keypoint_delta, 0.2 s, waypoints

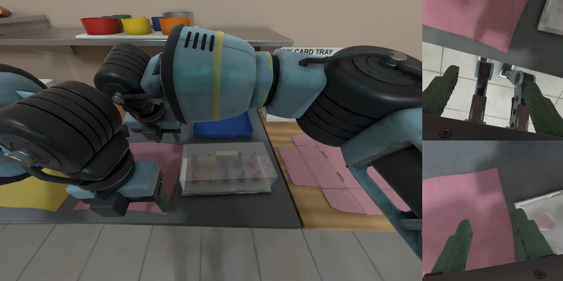R -124 277 294, 1 94 34, 100 0 -2, 50. L -139 297 113, 2 100 0, 100 -2 3, 76. Base. Head 2 44. Camera 392, 0 70 72, 100 0 0

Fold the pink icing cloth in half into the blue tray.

R493505499499498502499499501 L501504498497501495497499504 B500500500
